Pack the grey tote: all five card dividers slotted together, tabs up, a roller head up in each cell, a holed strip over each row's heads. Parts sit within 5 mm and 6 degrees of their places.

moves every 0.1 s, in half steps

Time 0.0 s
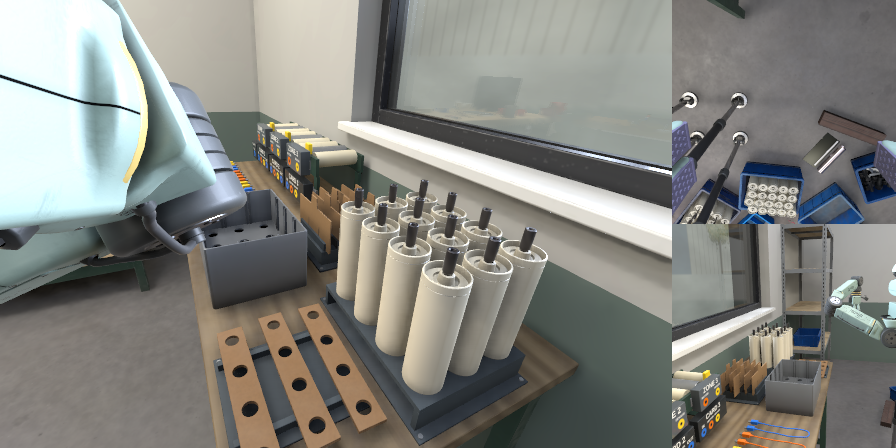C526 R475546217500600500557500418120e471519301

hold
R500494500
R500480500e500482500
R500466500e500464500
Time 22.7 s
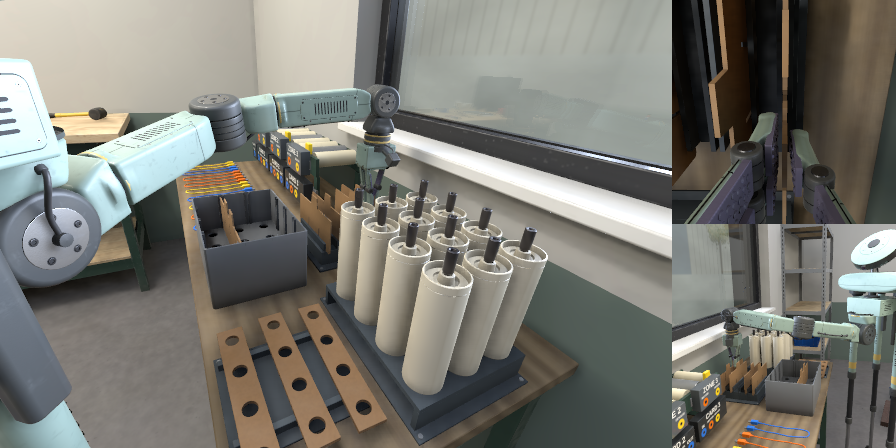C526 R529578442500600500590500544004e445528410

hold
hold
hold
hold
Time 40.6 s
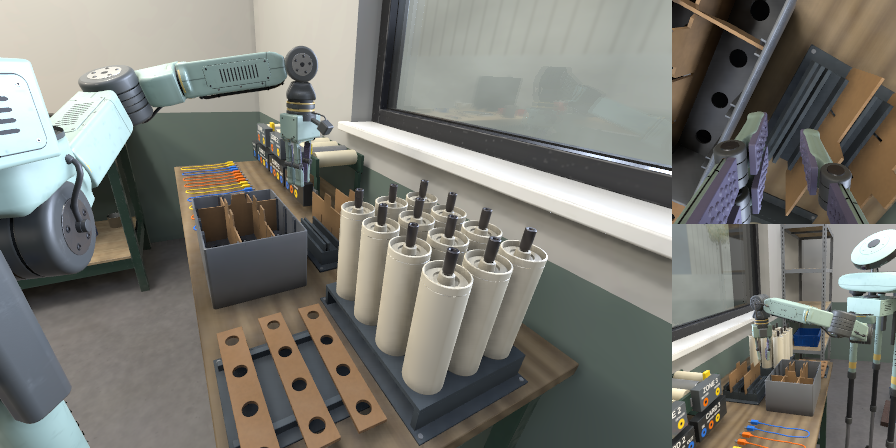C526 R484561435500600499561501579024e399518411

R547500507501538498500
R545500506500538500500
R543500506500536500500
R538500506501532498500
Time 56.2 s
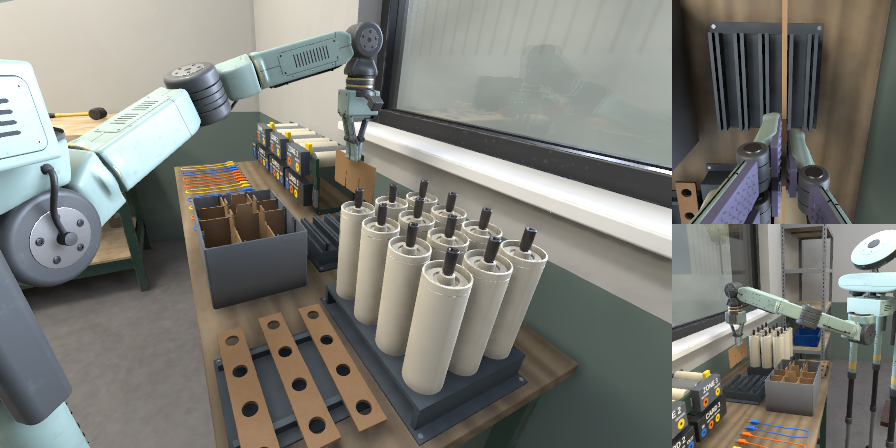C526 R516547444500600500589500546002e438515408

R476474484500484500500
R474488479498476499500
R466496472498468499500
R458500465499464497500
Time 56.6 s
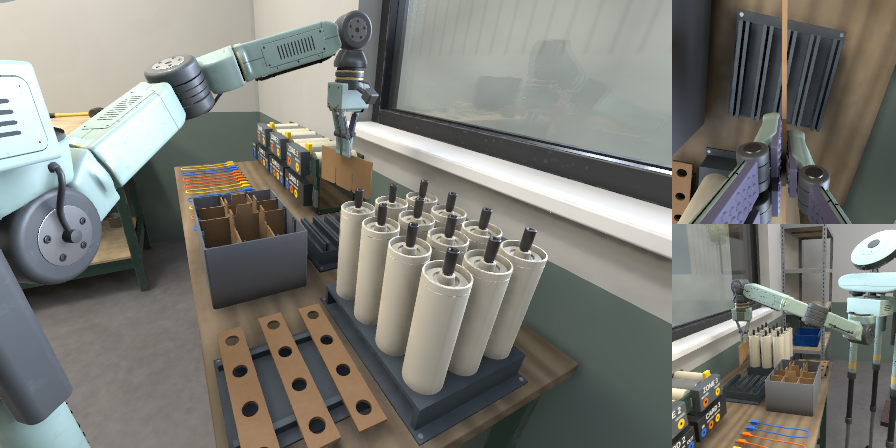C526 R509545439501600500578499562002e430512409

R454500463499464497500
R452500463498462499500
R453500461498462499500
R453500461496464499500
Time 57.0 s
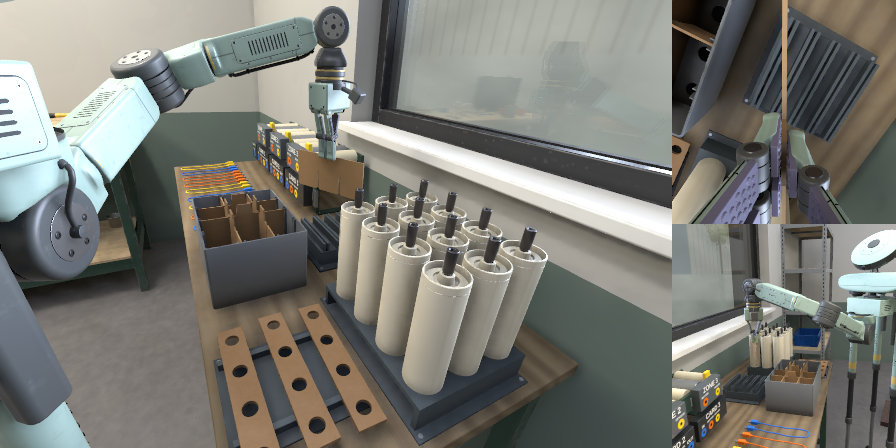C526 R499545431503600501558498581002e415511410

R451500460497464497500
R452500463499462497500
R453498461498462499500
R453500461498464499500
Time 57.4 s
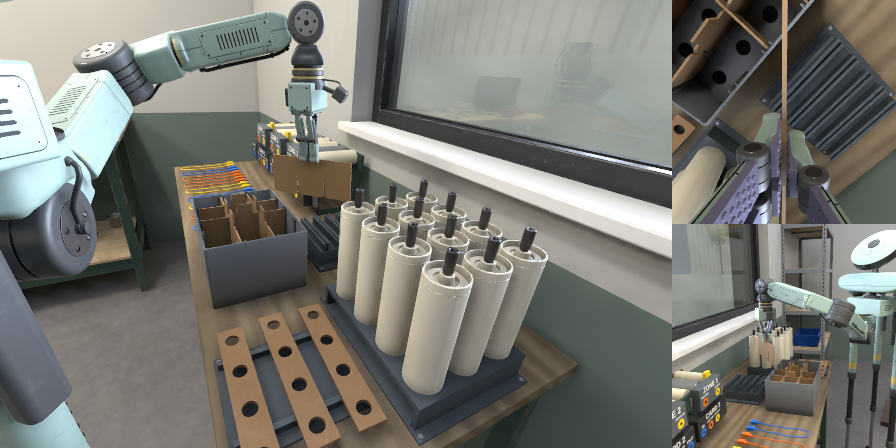C526 R488544422504600501534498594002e402508408

R453500461498464499500
R452500463498462499500
R452498463496462499500
R453500461497464497500
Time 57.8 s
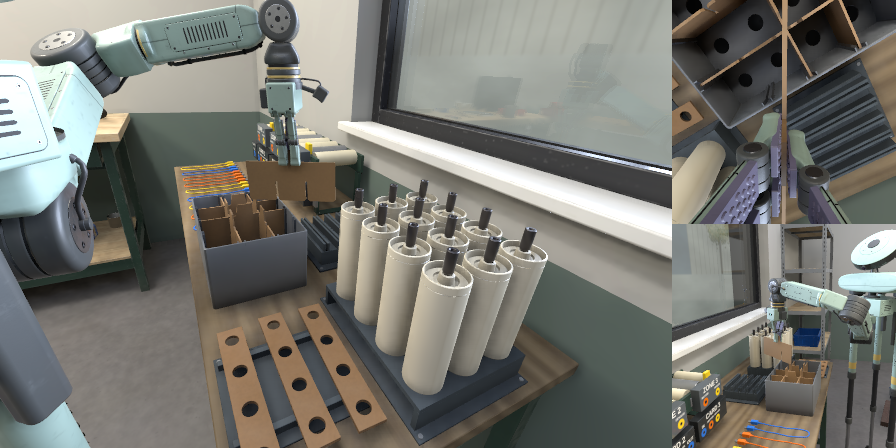C526 R479545415505600501509498600002e389505403

R454500463499464497500e449502483
R453500461498462499500e454520491
R452500463498464499500e456518487
R454500463498464499500
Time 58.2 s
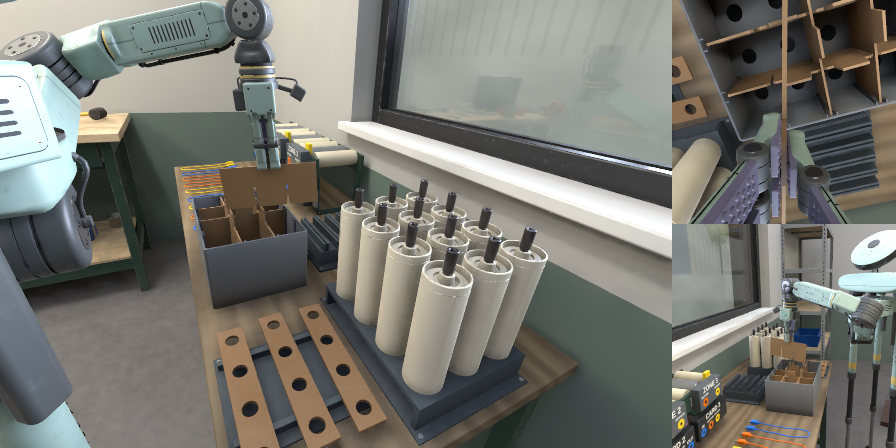C526 R469545407507600503482499598002e378507400

R454500463498464499500
R459500467498468499500
R467500475498476499500
R477500483498482499500
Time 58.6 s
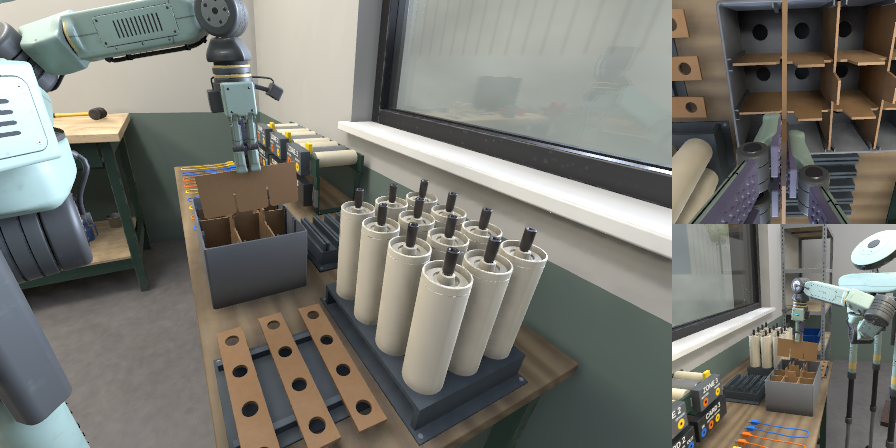C526 R460545399507600504458500591002e368505393

R491500490
R499500497
R500500500
hold
R500502500
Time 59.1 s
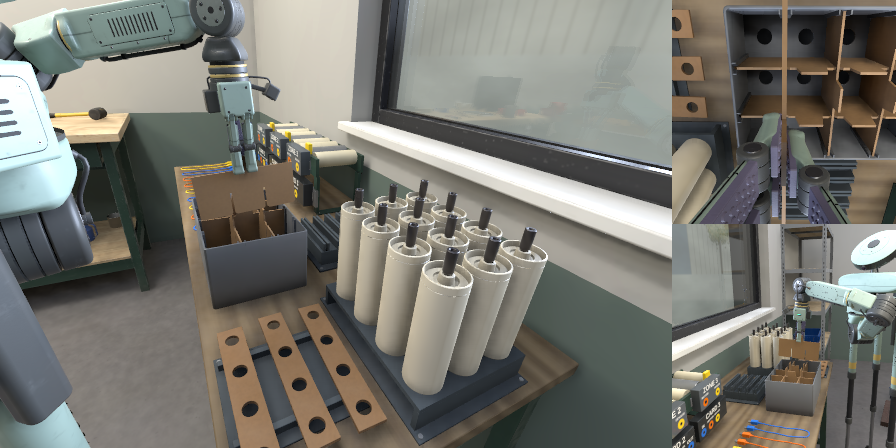C526 R459545399507600503456500590002e367505392

R499512502
R499522502
R500526500
R500526500
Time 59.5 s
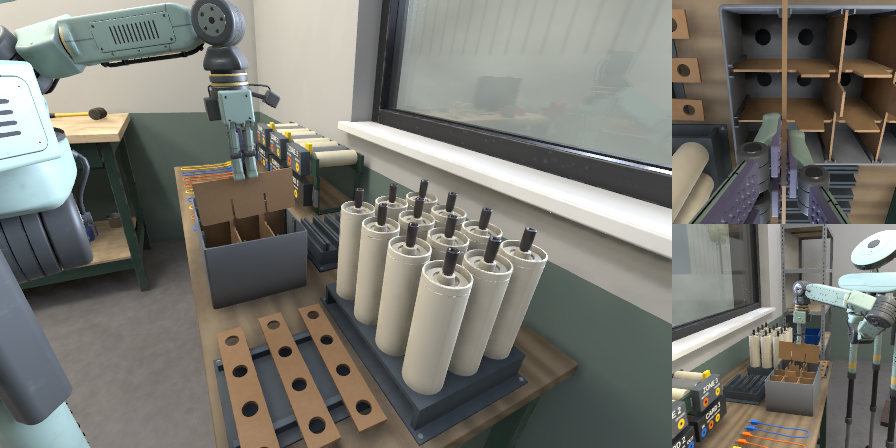C526 R459548399507600503456500590002e366507392

R498524499
R498520499
R496514499
R496510499
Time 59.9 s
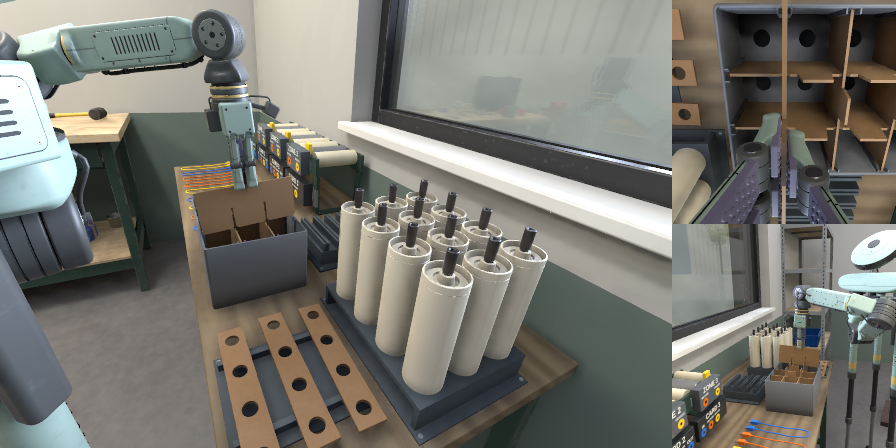C526 R458553399507600503456500590002e365509392

R500510500499500504500
R504514501497500507500
R506516502497500507500
R505518504497500507500
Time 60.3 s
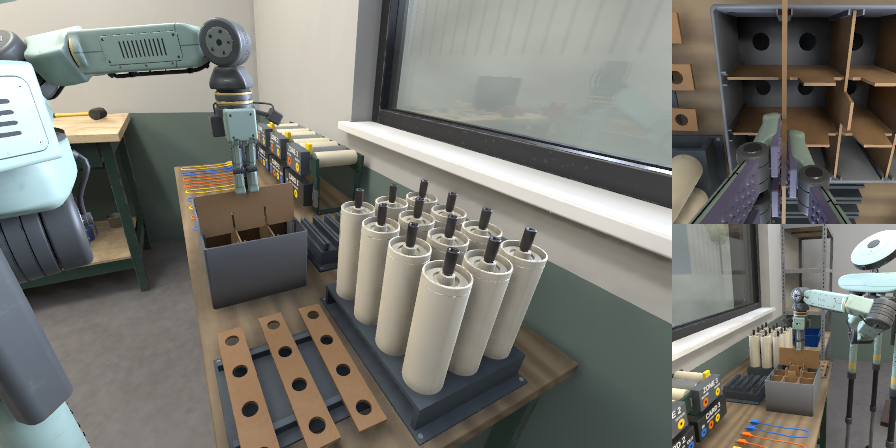C526 R459556399504600502456500590002e368508394

R505522504498500506500
R506528502498500506500
R504536501
R502544501
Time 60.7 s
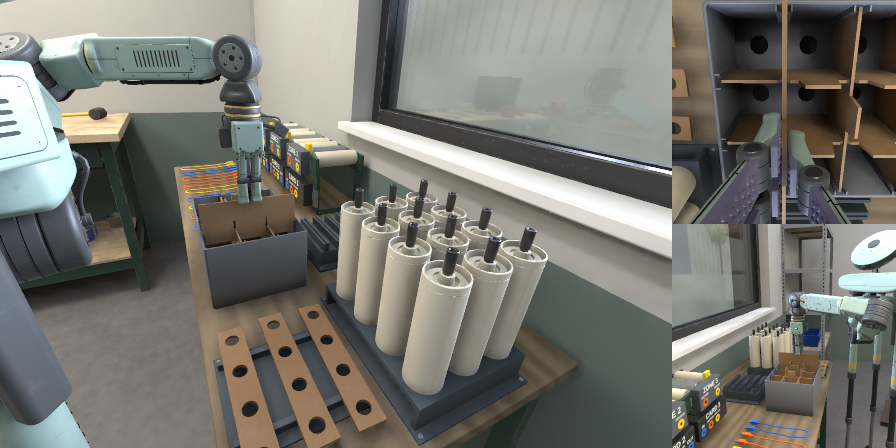C526 R460560399500600500456500590002e370509396

R500552500
R500556500
R500552500
R500544500500500500518
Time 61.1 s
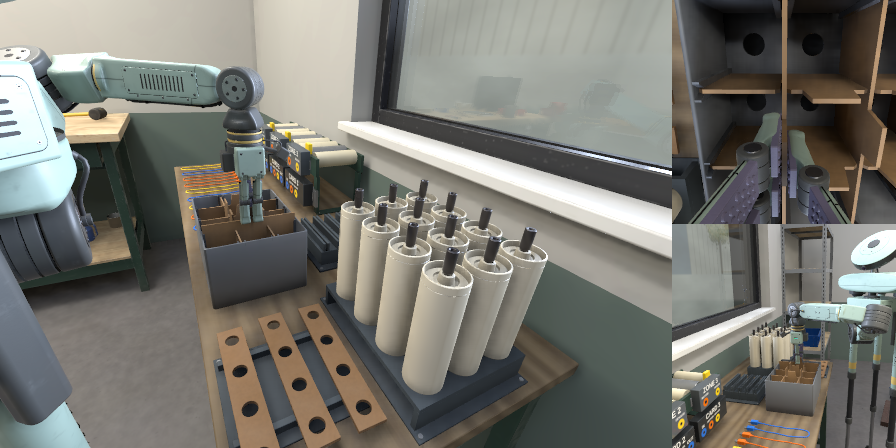C526 R460573399500600500456500590002e370513398

R500526500
hold
hold
hold
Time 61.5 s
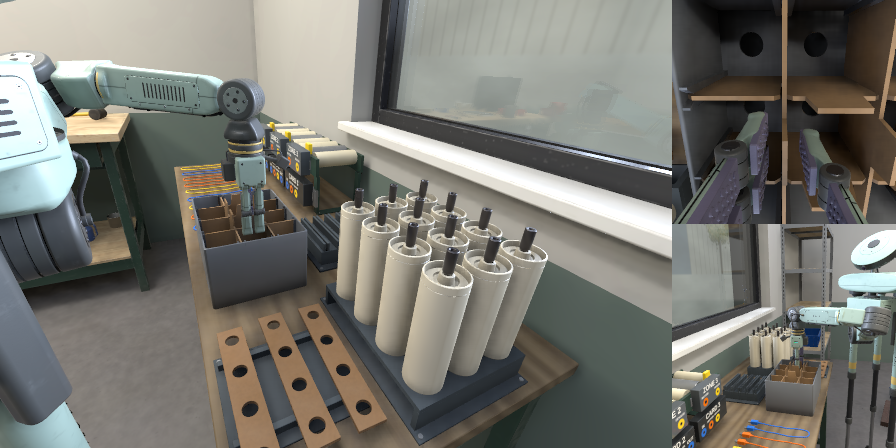C526 R460576399500600500456500590024e370514398

R500500500
hold
hold
R500478500500500500504
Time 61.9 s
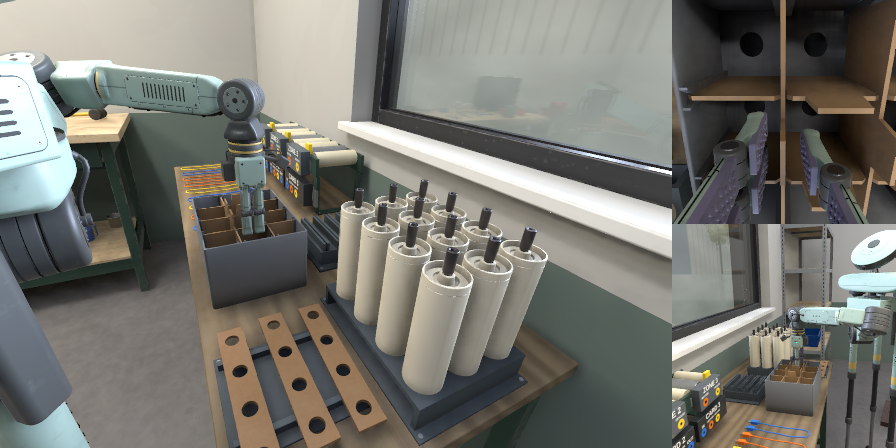C526 R460576399500600500456500590024e370514398

R500454500
R500428500
R500410500
R500398500
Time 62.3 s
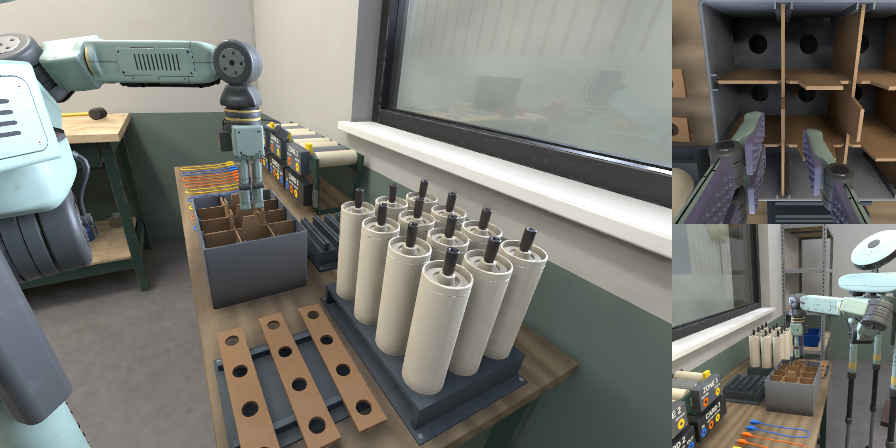C526 R460559399500600500456500590028e370509396

R503392499e512468492
R515398493e531488514
R528406489500502500500e545484517
R531438486500514500500e544484514
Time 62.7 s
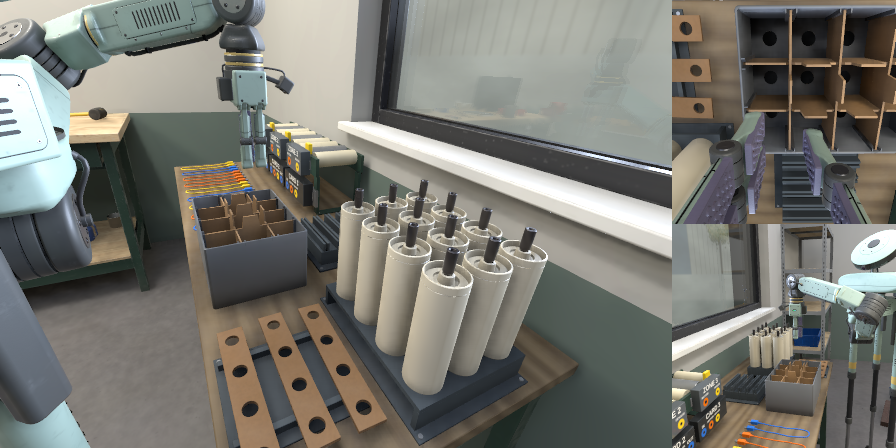C526 R464538398500600500458500591028e376504397

R529462485500526500500
R528482487500532500500
R530490490499536502500
R533492487500538500500
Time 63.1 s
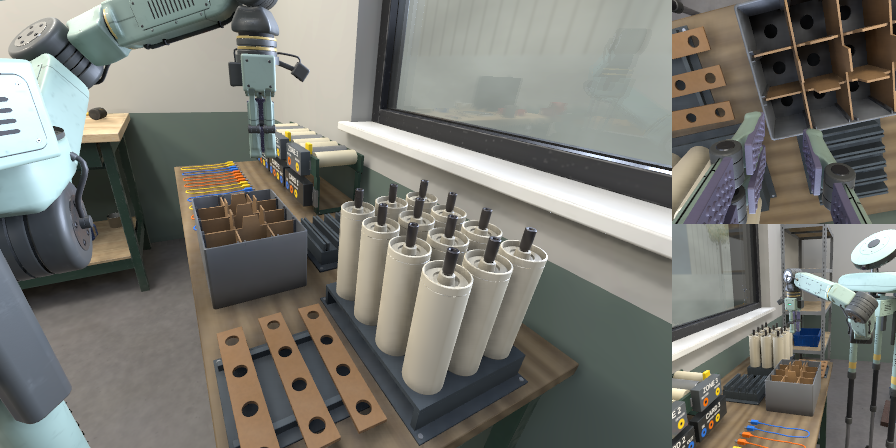C526 R470534395500600500481500598028e384503400

R536494484500538500500
R539498483500538500500
R541502481500536500500
R543502482500536500500
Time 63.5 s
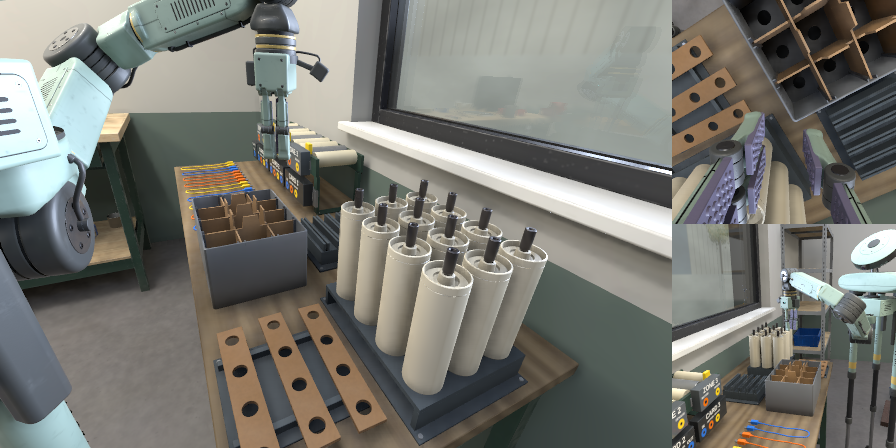C526 R478534392500600500506500600028e394504404

R544502480500536500500
R544502480500536500500
R544502480500538500500e545496504
R543502482501536498500e542496503
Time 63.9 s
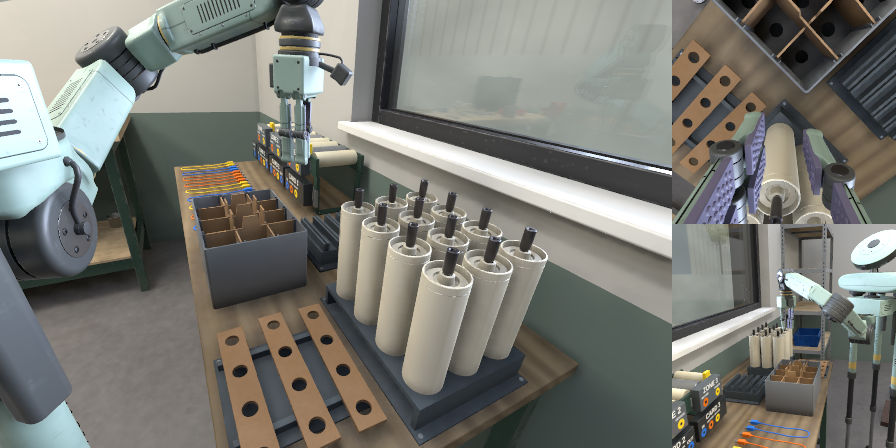C526 R488534387499600500536500593028e405504406

R542502480501536498500e545504506
R544502480498538499500e551508507
R543502482498536499500
R544502480500536500500
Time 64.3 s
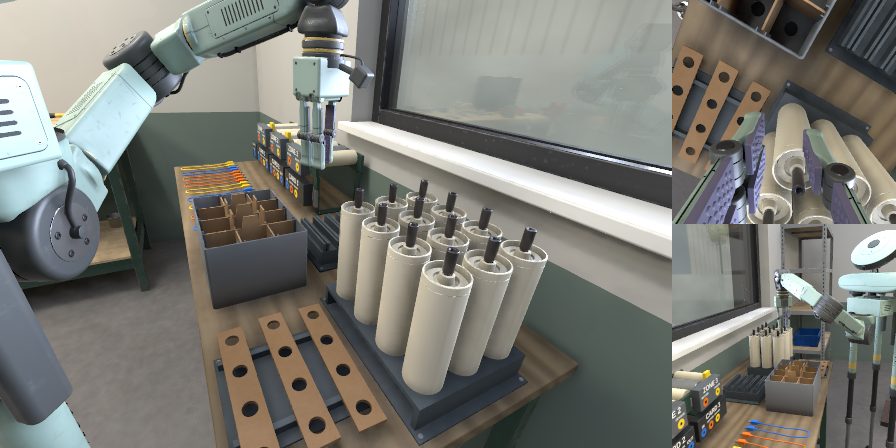C526 R496534383500600500558501582028e415505407

R544502480501536498500
R544502480501536498500
R543502482500536500500
R539504483500536500500
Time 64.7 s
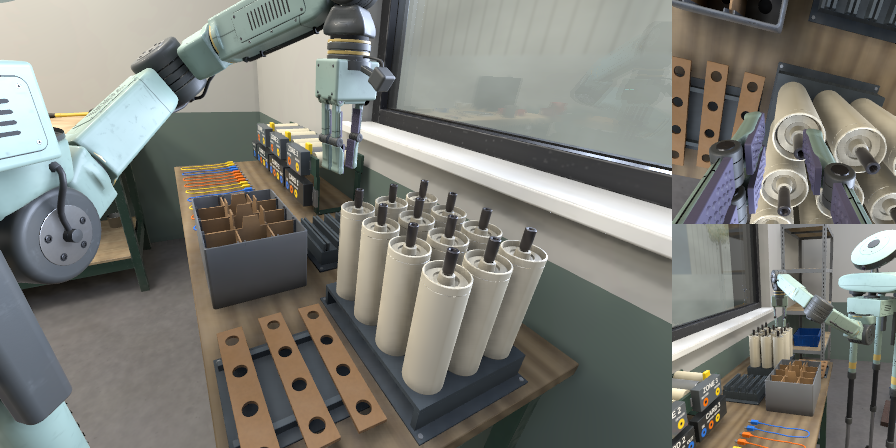C526 R507535379499600500580500560028e427507407

R534504485500532500500
R526506488501526498500
R521510491501522498500
R515520493
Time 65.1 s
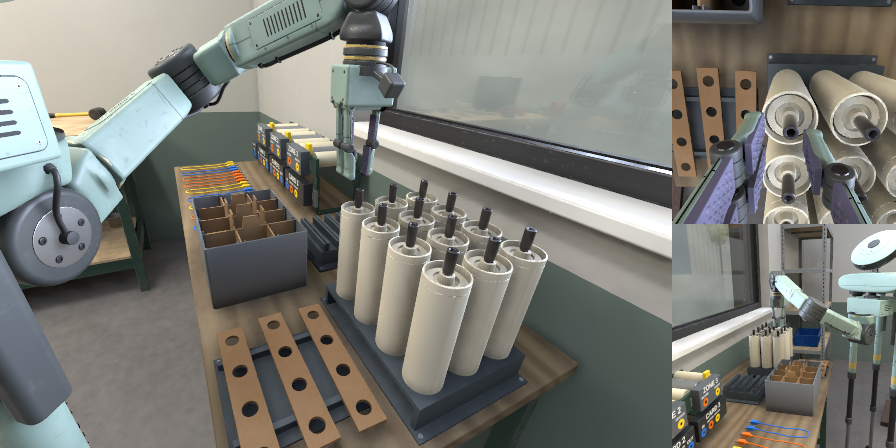C526 R512537376500600500590500544028e434509407

R513528494500504500500
R508522497
hold
hold
hold
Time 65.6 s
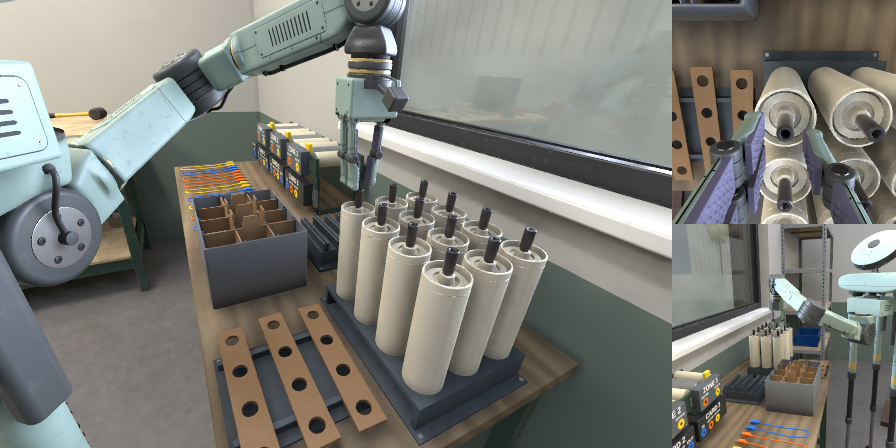C526 R514540375500600500590500544028e435511407

R499520502
R500538500
R500544500
R500538500
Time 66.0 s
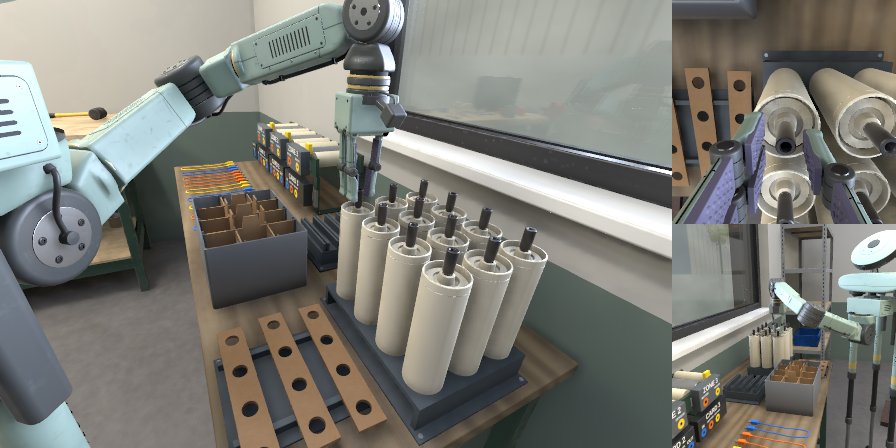C526 R514547375500600500590500544028e435514409

R499524502
hold
hold
R501498498500500500472
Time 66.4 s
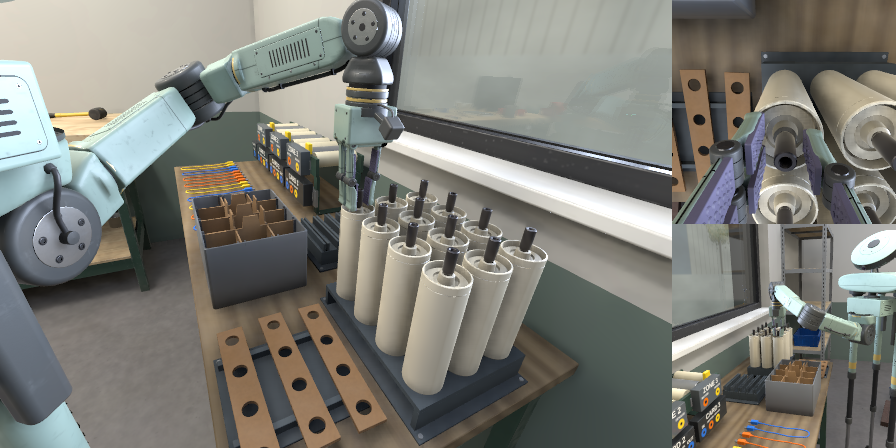C526 R514550376500600500590500544028e434515409

hold
R500500500
hold
hold
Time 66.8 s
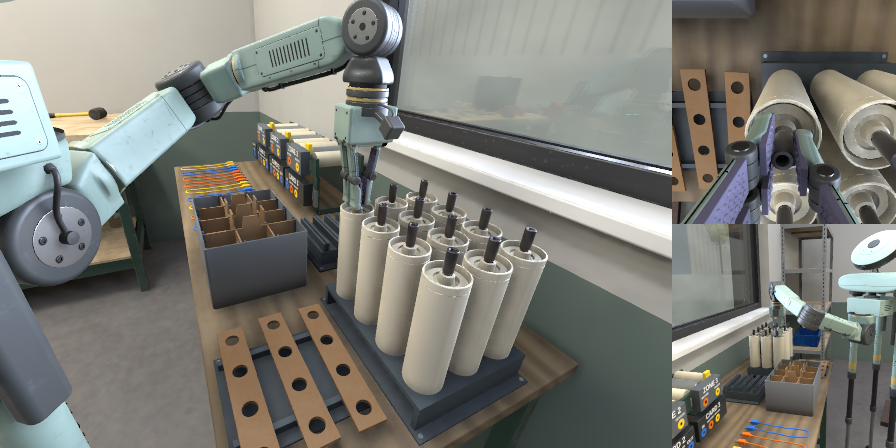C526 R514550376500600500590500544013e434515409

hold
hold
hold
hold
hold
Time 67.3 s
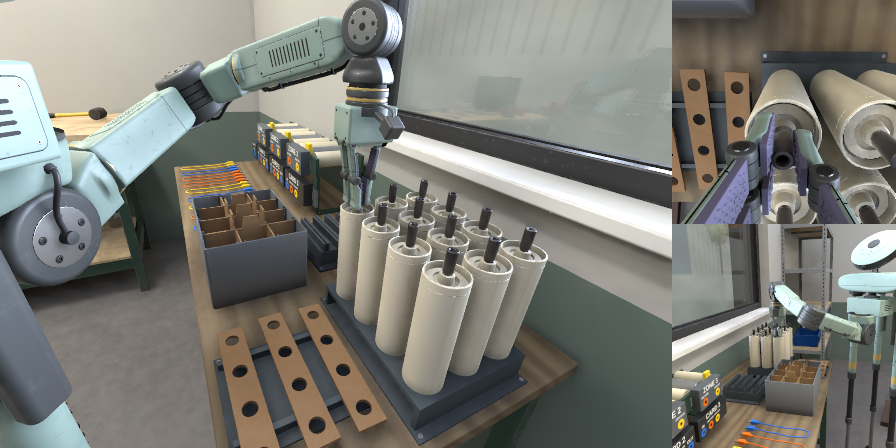C526 R514550376500600500590500544013e434515409

R500480500
R500456500
R501426498
R498404499
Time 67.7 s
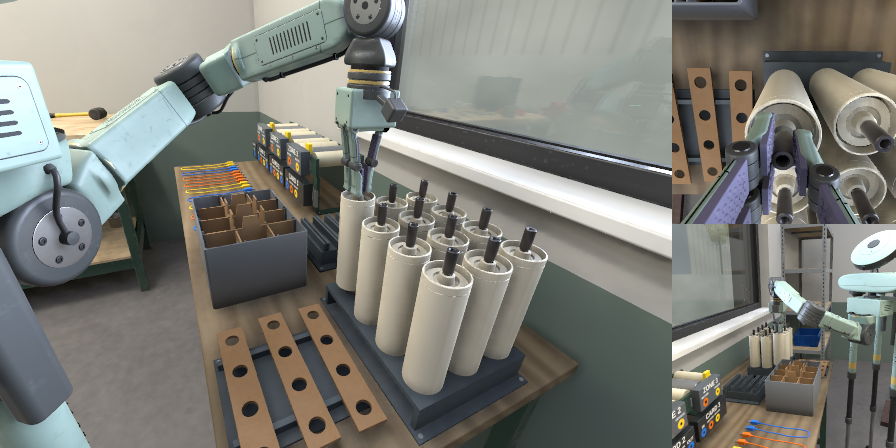C526 R514542376500600500590500544013e435511407

R495394502
R486396508
R467404519501500498500e475454482
R447420531e442452484
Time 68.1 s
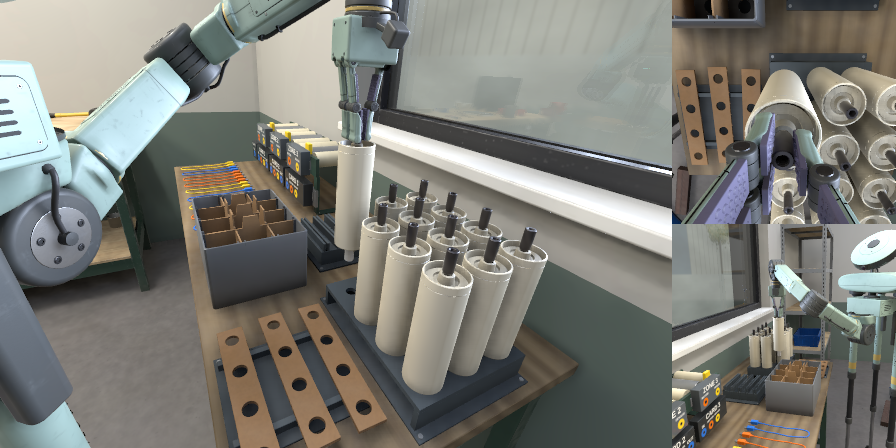C526 R510520378500600500590500544013e434501403

R431436540499500497500e418452484
R420450547e406460483
R414468551501500498500e404476489
R412482552e404488489
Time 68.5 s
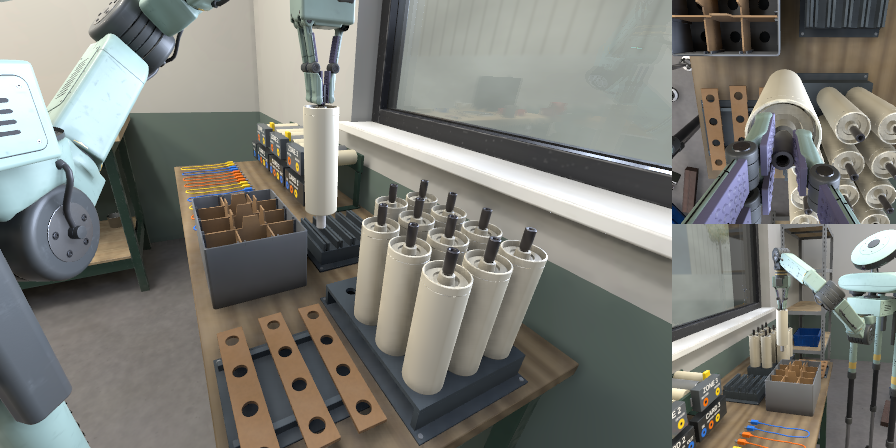C526 R494509387502600499590498544013e415493400

R408492555e404494487
R411496554e410496483
R411498554e412498479
R412498552502500501500e417498475
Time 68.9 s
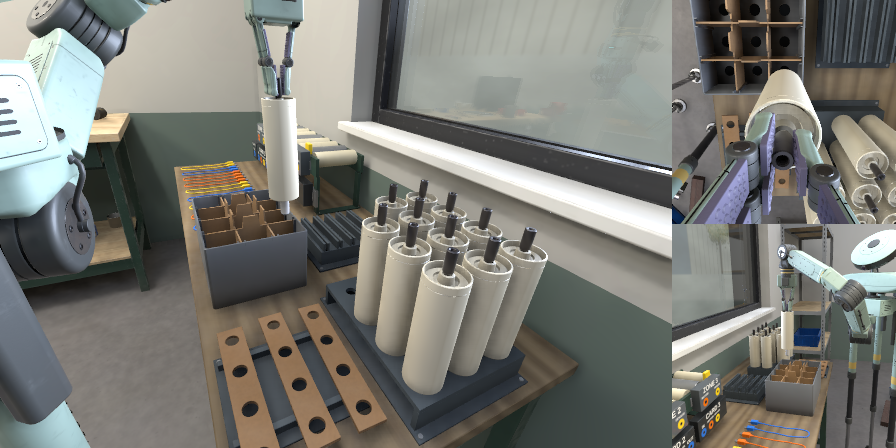C526 R474508399502600500590498544013e395492396

R409498553e421498470
R408498555e426498465
R411498554e433498462
R411498554501500503500e441498463
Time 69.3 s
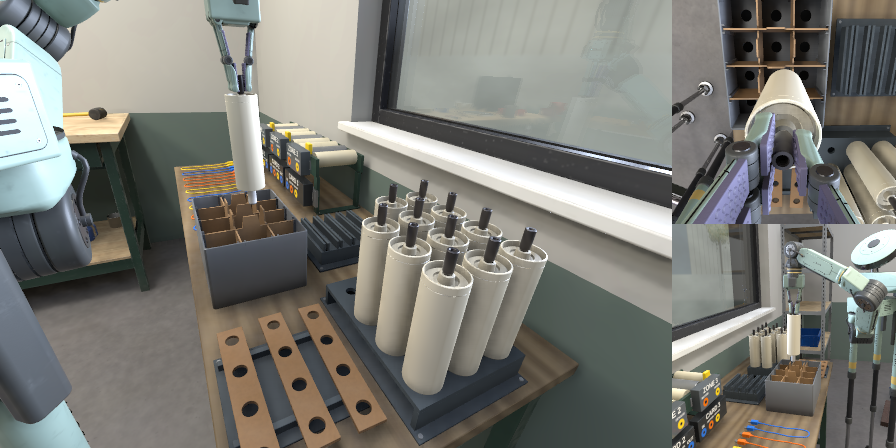C526 R457508410502600500590498544013e378492390

R408498555e446498462
R412498552502500501500e452498463
R416498552e460500465
R419500550e464502471
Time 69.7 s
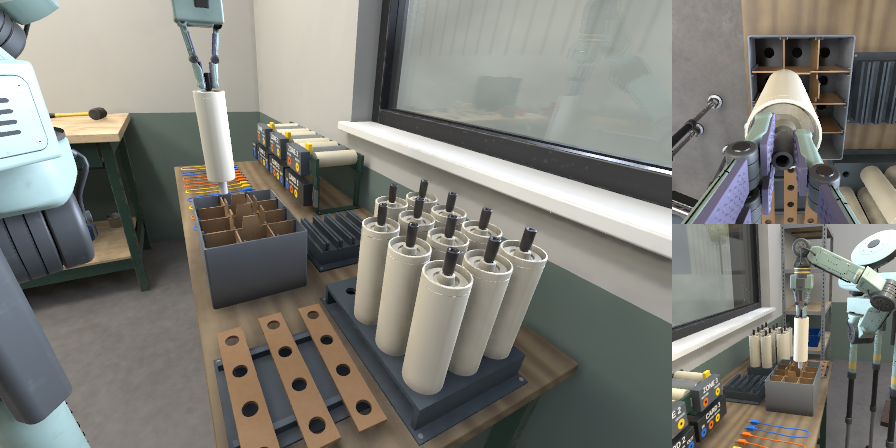C526 R436509423502600501590498544013e367492382

R438514539e473508486
R461530528499500504500
R485538516
R499534508499500504500
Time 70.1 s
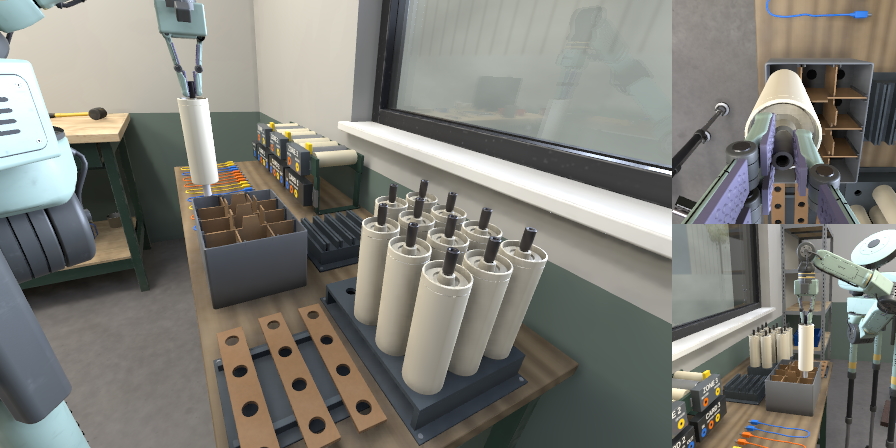C526 R426514429500600500590500543013e363495381

R502520501
hold
hold
hold
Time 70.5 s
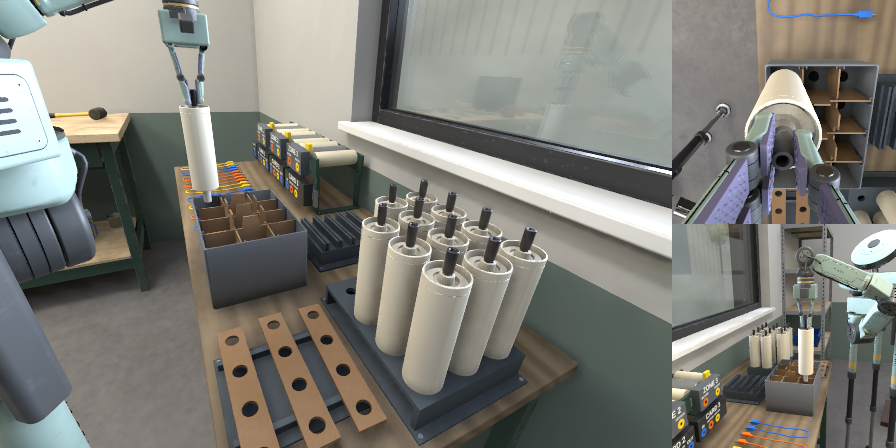C526 R427517430499600500590501544013e362496381

R503508499
R501518498
R501522498
R501524498
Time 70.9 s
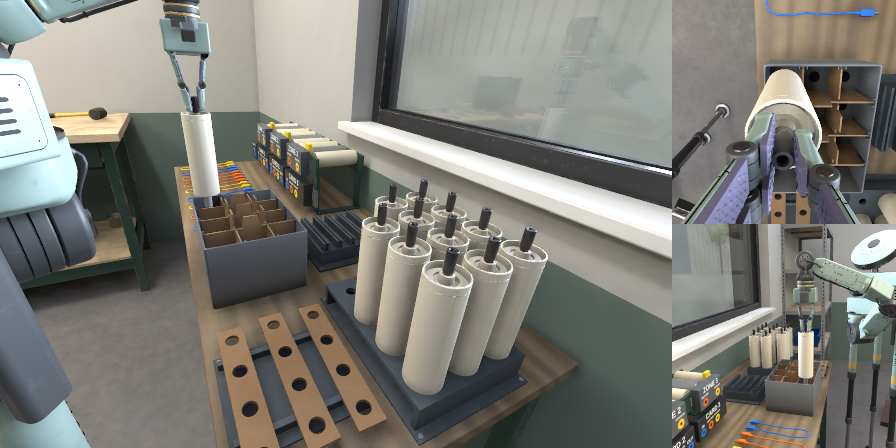C526 R427521429499600500590501544013e361498381

R500524500
R500524500
R498524499
R498524499
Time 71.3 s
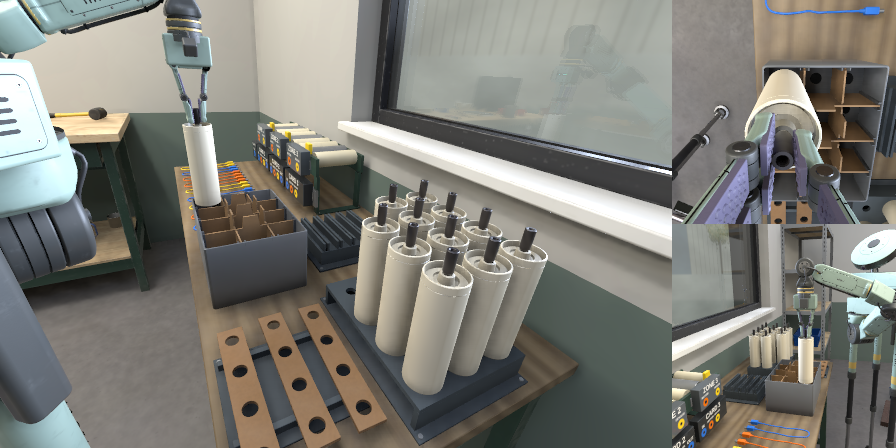C526 R427527429499600500590501544013e359501382

R500524500
R500526500
R500536500
R500548500e487518499
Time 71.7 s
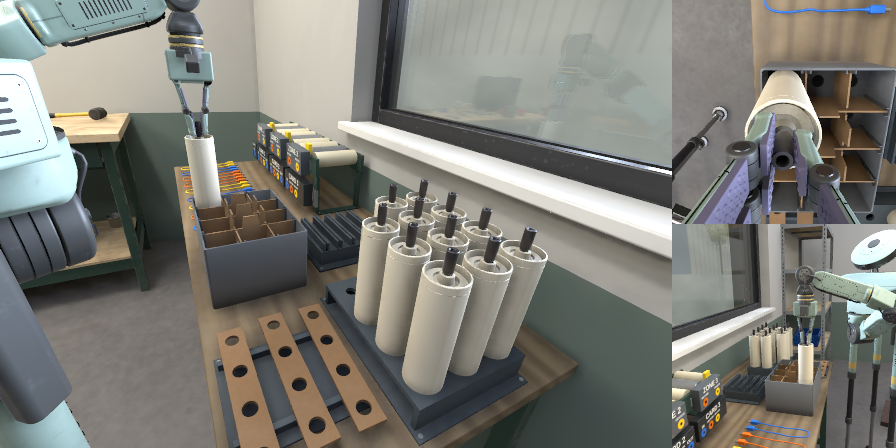C526 R427535429499600500590500544013e357504382

R501562498e485522499
R501566498
R500558500
R500544500500500500515
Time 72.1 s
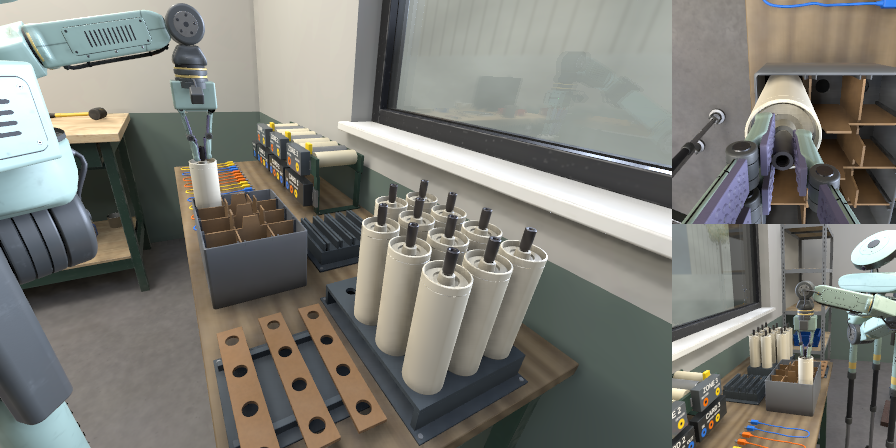C526 R427548429499600500590501544013e354509382

R500526500
hold
hold
hold
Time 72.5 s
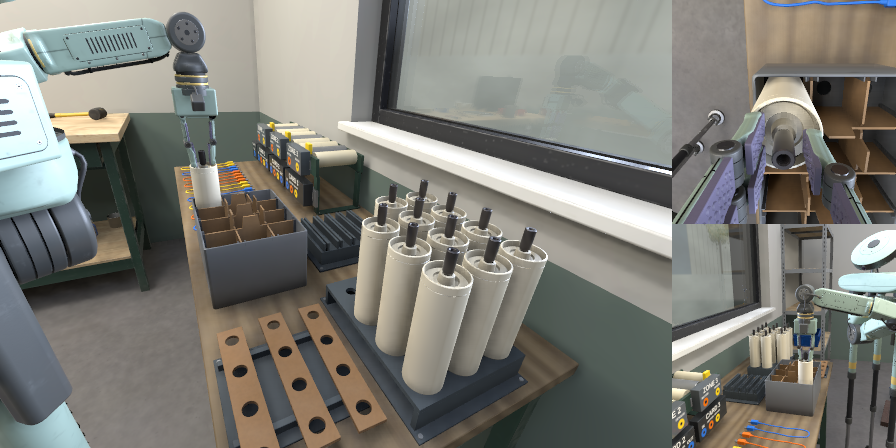C526 R427550429499600500590500544028e353511383

hold
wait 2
R500478500
R501454498
R506436496
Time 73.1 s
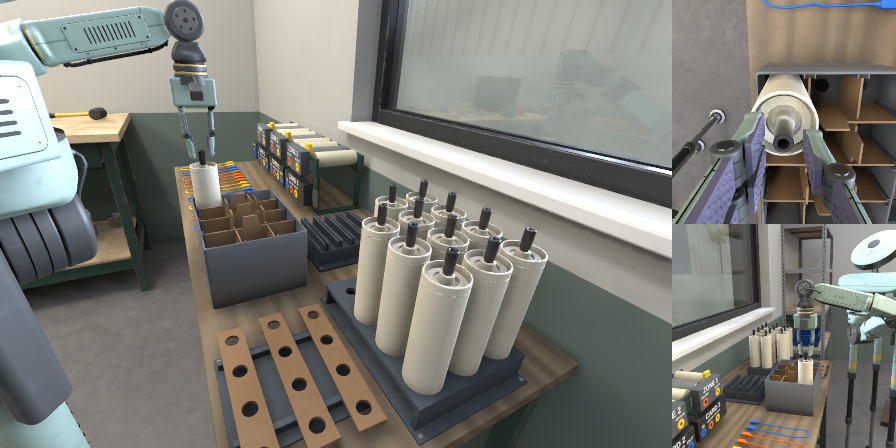C526 R427544429499600500590500544028e354509382

R518430492
R541446481
R566470472e540464513
R586488464
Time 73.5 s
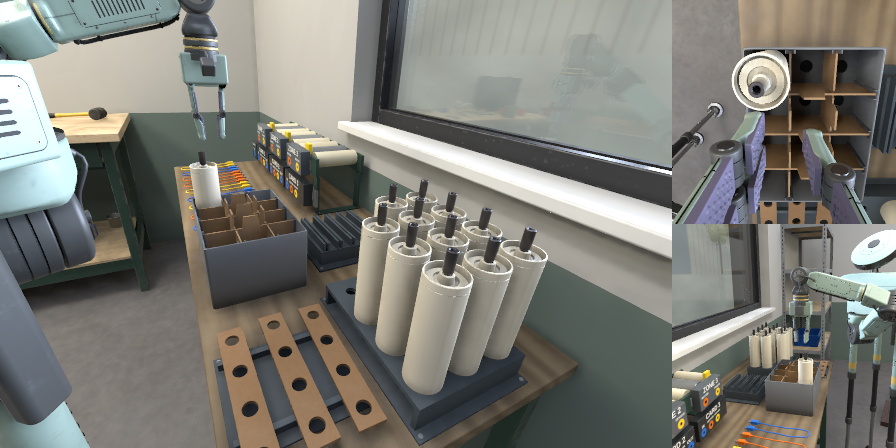C526 R438534425499600501590501544028e361502384

R595498459e554488538
R598502456e559504548
R600502457e566500546
R597502458e570506548
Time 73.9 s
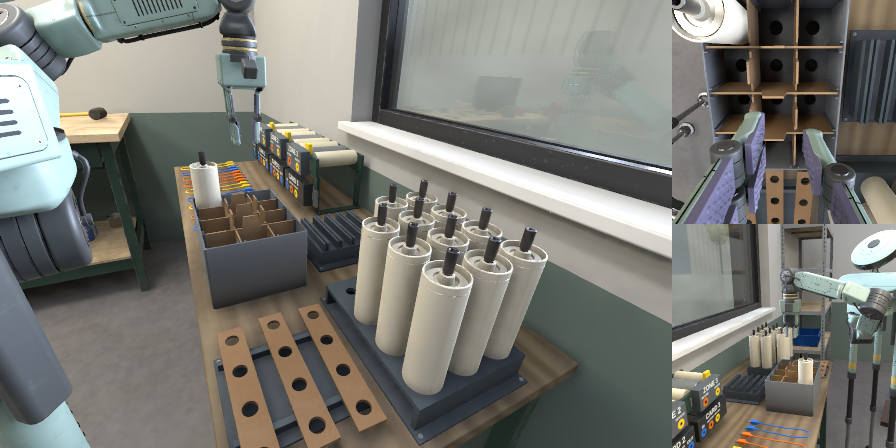C526 R459534415499600501590501544028e374500393

R597502458e575502544
R597502458499500497500e581506539
R597502458e586508537
R595502457e588500527
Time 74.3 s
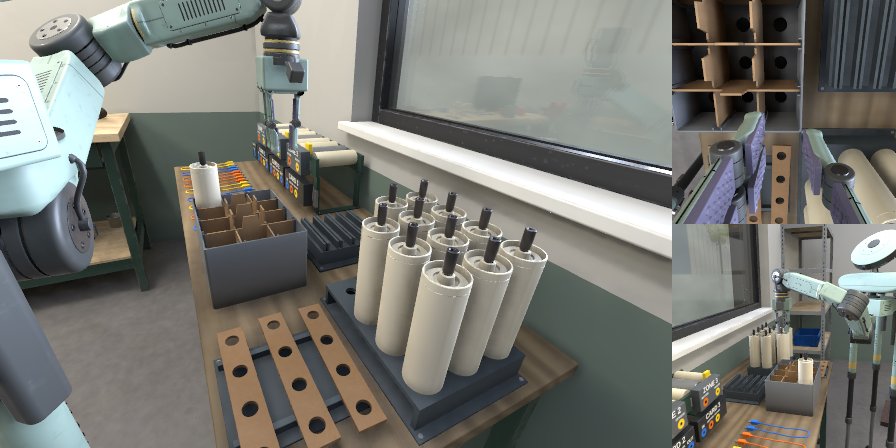C526 R480534406499600500590501544028e392501402

R600502457e596502524
R597502458e599510521
R597502458e599504510
R595502459
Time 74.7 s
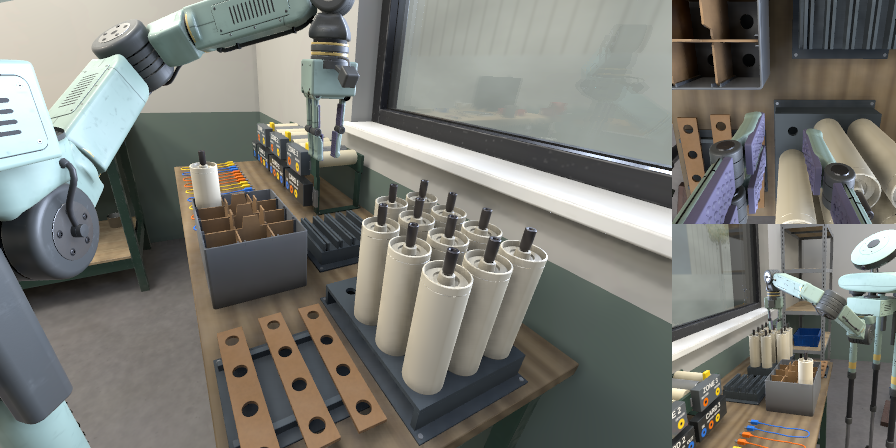C526 R501535397499600500590501544028e413501405

R598500456
R600500457e602506492
R597502458e604520492
R586508464e590518487
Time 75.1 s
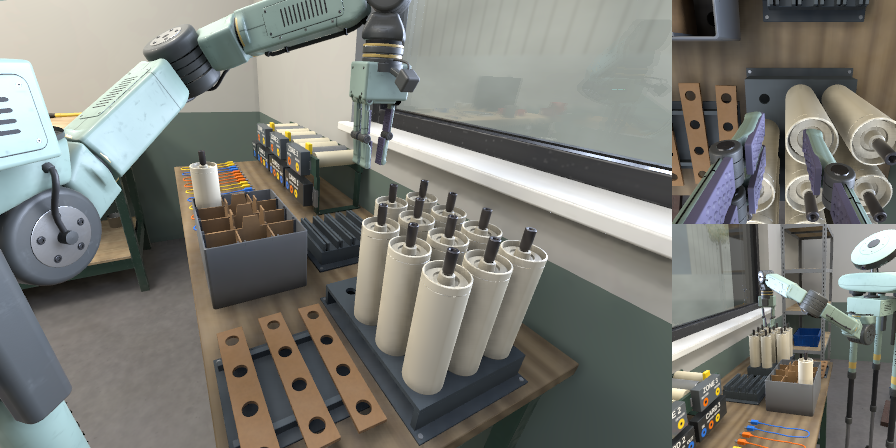C526 R522535387499600500590501544028e435502403

R572512469
R543520482
R520528493
R504522500
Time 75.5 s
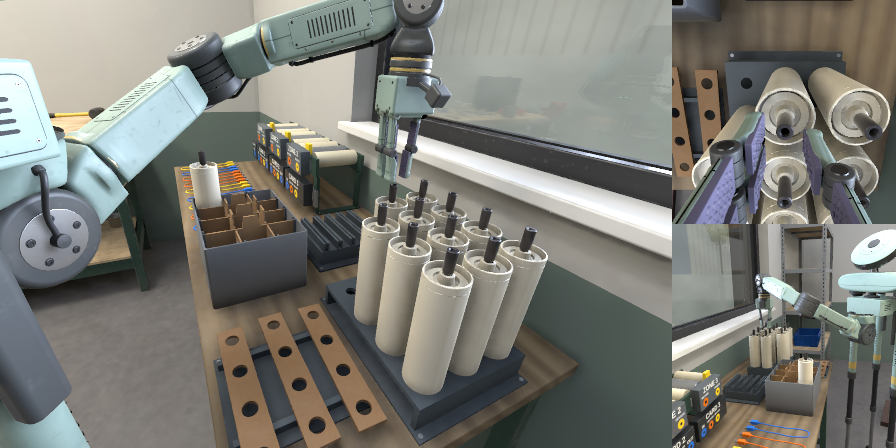C526 R530540384499600500590501544028e446504401

hold
hold
hold
R500520500
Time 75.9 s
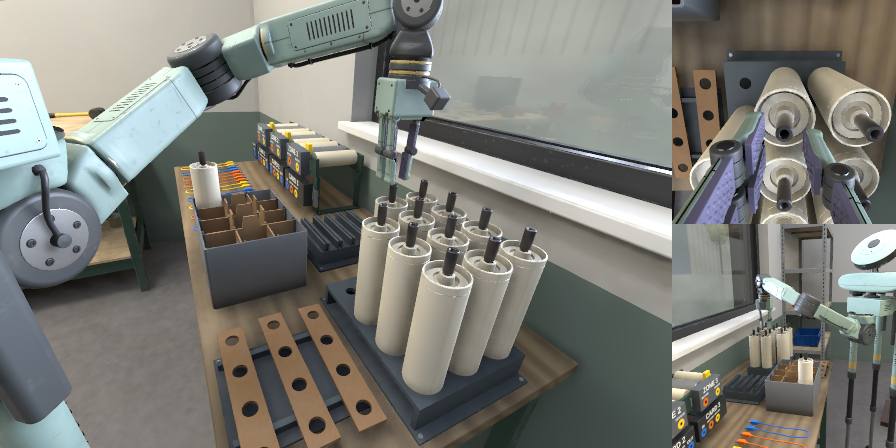C526 R530540384500600500590500544028e445505401

R500540500
R500548500
R500540500
R500522500
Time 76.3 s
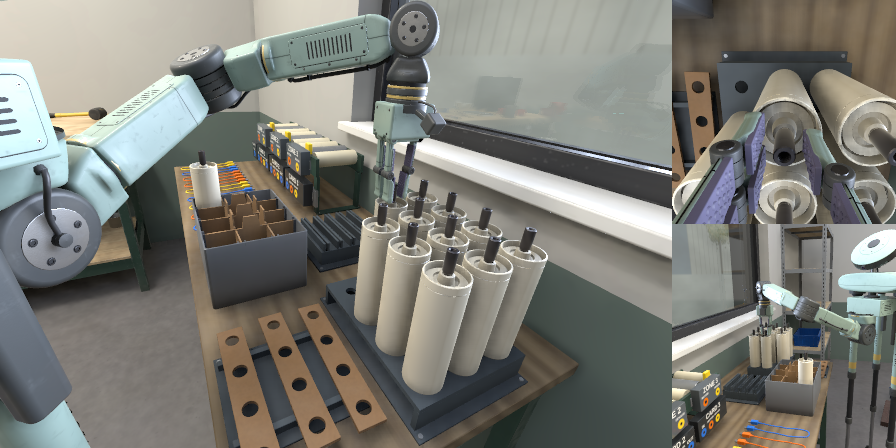C526 R530549383500600500590500544028e445508403

R500508500
hold
R500500500500500500472
hold
hold
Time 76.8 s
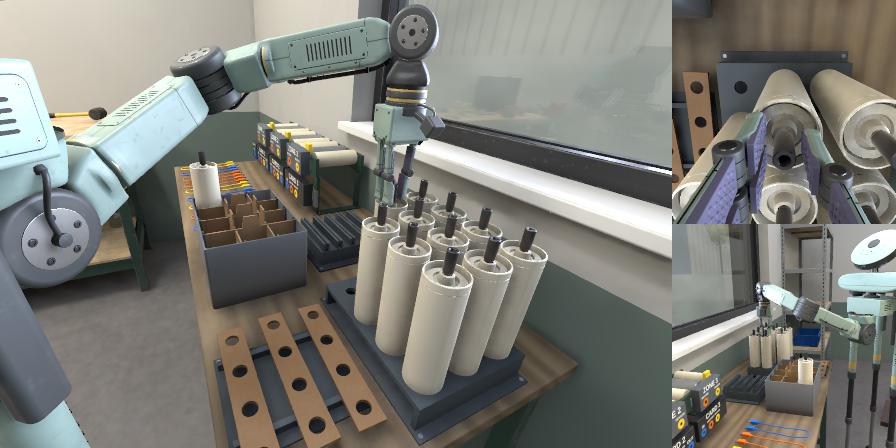C526 R530550383500600500590500544023e445509404

hold
hold
hold
hold
